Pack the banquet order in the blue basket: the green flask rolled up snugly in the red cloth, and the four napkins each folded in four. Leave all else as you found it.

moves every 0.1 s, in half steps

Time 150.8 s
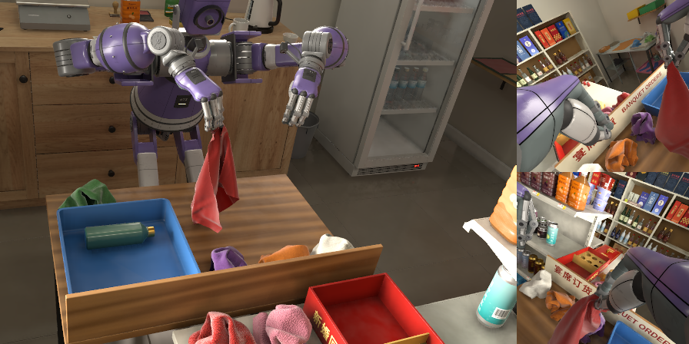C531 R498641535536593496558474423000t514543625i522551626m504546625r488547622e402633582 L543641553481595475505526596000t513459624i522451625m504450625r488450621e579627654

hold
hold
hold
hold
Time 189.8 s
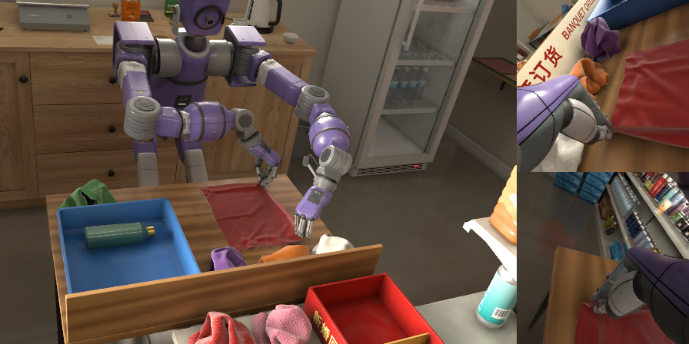C531 R542721607499600500599501490000t514537625i522548625m504548626r487547622e448668579 L566721544500600500550500586000t514461625i519450625m505452626r488454622e571664635

R522510511e520502507 L525510508
R519512511e520502507 L523514510
R519514511e519506509 L523516510
R518516510e519508509 L523516510
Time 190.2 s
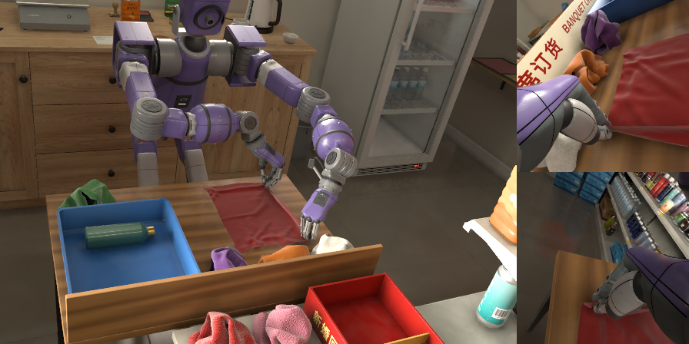C531 R546724609500600500599500490000t514537625i522548625m504548626r487547622e452669581 L571724546500600500550500586000t514461625i519450625m505452626r488454622e572666637

R512510508 L515508505
L506504502
hold
hold
R504500501t503521492i498489495
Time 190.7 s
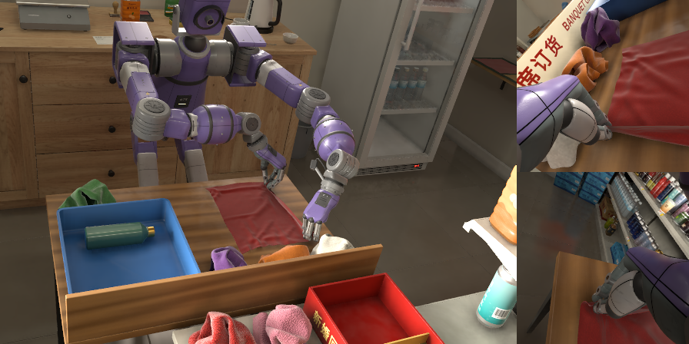C531 R547725610500600500599500490000t514537625i522548625m504548626r487547622e454669581 L572725547500600500550500586000t514461625i519450625m505452626r488454622e572666637

R507500501t503513495i498496498m500501498r500506500
R510498501t502498498i499511501m500513500r500511500
R508498499t502488500i499519502m500519500r500518500
R508498499t502484501i499520501m500517500r501513500
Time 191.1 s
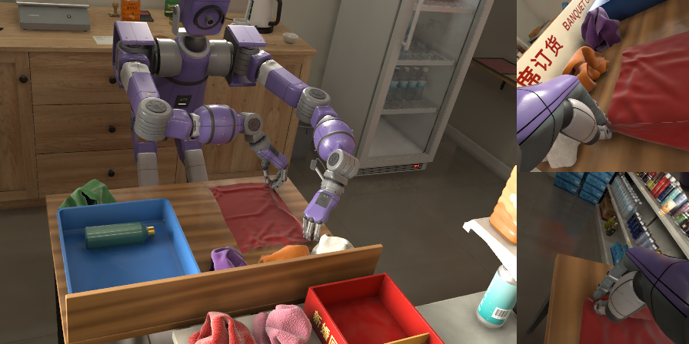C531 R548724610499600500599501490007t515535624i522557626m504560626r487558622e455669582 L572725547500600500550500586000t514461625i519450625m505452626r488454622e572666637

R508498499i499513500m500510500r500510500
Rt500495500i499505499r500506500
hold
Rr500502500
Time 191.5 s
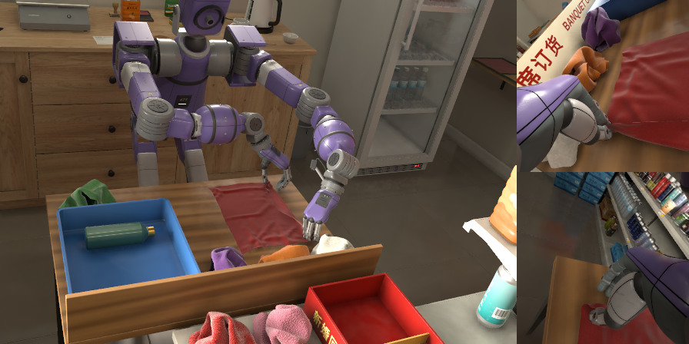C531 R549724610500600500599500490030t515524625i521569625m504569625r487569622e456669582 L572725547500600500550500586000t514461625i519450625m505452626r488454622e572666637

Rr500501500
hold
Rt500501500
R500498500t500498500i500502500m500502500r500503500
R500482500500504500500t500492500i500508500m500508500r500508500
R500466500500508500500t500487500i500513500m500513500r500513500
R500458500500508500500t500485500i500515500m500515500r500514500
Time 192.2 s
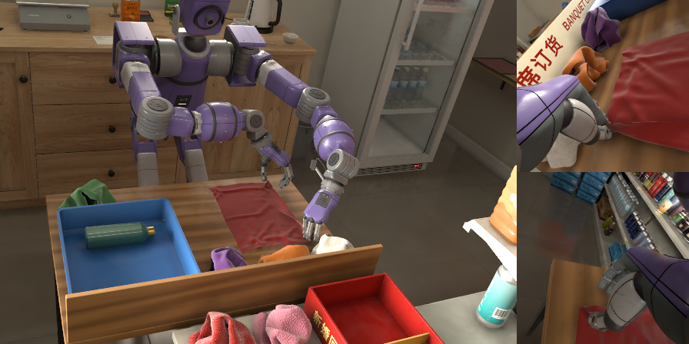C531 R549721610500600500599500487045t515517625i521577626m504577626r487578622e456667582 L572725547500600500550500586000t514461625i519450625m505452626r488454622e572666637

R500460500500508500500r500510500
R497462497500512500500
R491464492500518500500
R476464482500522500500
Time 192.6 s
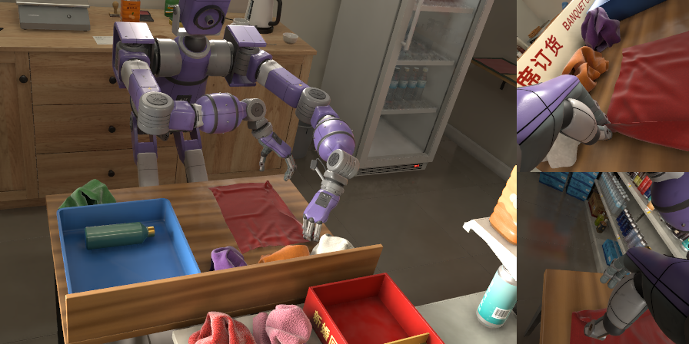C531 R548713609500600500598500478065t515507625i521587625m504587626r487587622e456664582 L572725547500600500550500586000t514461625i519450625m505452626r488454622e572666637

R458464469500524500500e466472484
R443464456500524500500
R431466448500524500500
R421468439500526500500
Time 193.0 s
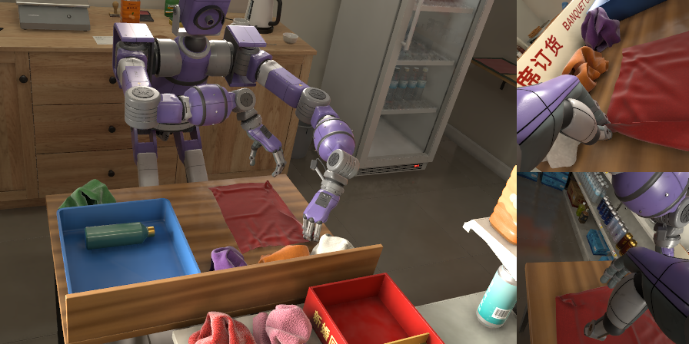C531 R537705601500600500592500462065t515507625i521587625m504587626r487587622e446659578 L572725547500600500550500586000t514461625i519450625m505452626r488454622e572666637

R416472435500526500500
R411474431500526500500e405480487
R415480434499524502500
R419484435500524503500
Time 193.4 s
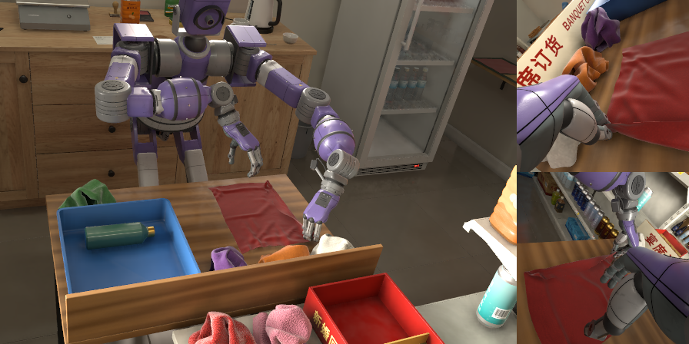C531 R520700587501600500584499445065t515507625i521587625m504587626r487587622e427656575 L572725547500600500550500586000t514461625i519450625m505452626r488454622e572666637

R426492439502522501500
R429494438500520500500
R428498440499518502500e430494511
R428498440500516503500e430492513
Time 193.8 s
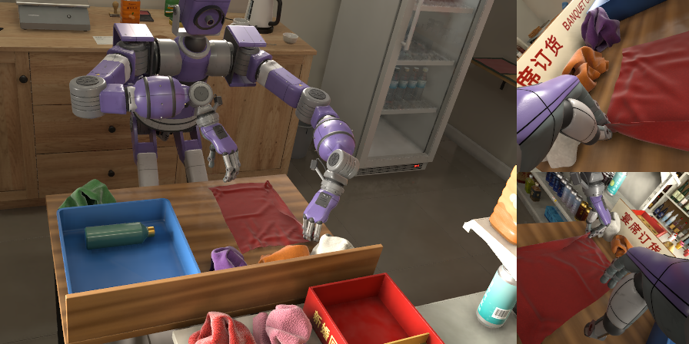C531 R505699574500600500575499434065t515507625i521587625m504587626r487587622e411655576 L572725547500600500550500586000t514461625i519450625m505452626r488454622e572666637

R429498438502516501500e435496517
R427498434500516500500e432498520
R429498436500516500500
R427498434500516500500
